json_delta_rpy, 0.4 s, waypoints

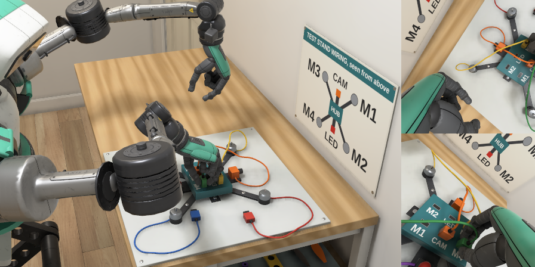R 519 -32 48, 5 -3 -100, 100 0 5, 9, tips 15 36 124, 23 59 125, 6 59 126, -10 43 56, -22 42 51. L 574 161 181, -55 18 -82, -78 24 57, 16, tips 15 -25 124, 16 -69 126, 6 -44 74, -10 -40 66, -22 -39 59. Base. Camera 211 -981 779, 26 82 -52, 95 -31 0

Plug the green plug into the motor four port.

{"right": {"position": {"x": 0.7, "y": -0.7, "z": 9.6}, "rotation": {"roll": -0.1, "pitch": -0.1, "yaw": 0.1}, "grip": 0.16, "thumb": {"thumb_x": -0.2, "thumb_y": -3.2, "thumb_z": -0.6}, "index": {"index_x": 0.0, "index_y": 3.2, "index_z": 0.2}, "middle": {"middle_x": -0.1, "middle_y": 3.9, "middle_z": 0.0}, "ring": {"ring_x": -0.1, "ring_y": 0.3, "ring_z": -0.1}, "little": {"little_x": 0.4, "little_y": 0.0, "little_z": -0.1}}, "left": {"position": {"x": -0.3, "y": 0.0, "z": -0.4}, "grip": 0.16, "thumb": {"thumb_x": 0.2, "thumb_y": 0.2, "thumb_z": -0.8}, "index": {"index_x": -0.1, "index_y": 0.1, "index_z": -0.3}, "middle": {"middle_x": -0.1, "middle_y": -0.4, "middle_z": -0.2}, "ring": {"ring_x": 0.0, "ring_y": 0.0, "ring_z": -0.1}, "little": {"little_x": 0.0, "little_y": -0.1, "little_z": -0.2}}, "base": {"forward": 0.0, "left": -0.1, "turn_left": 0.0}}
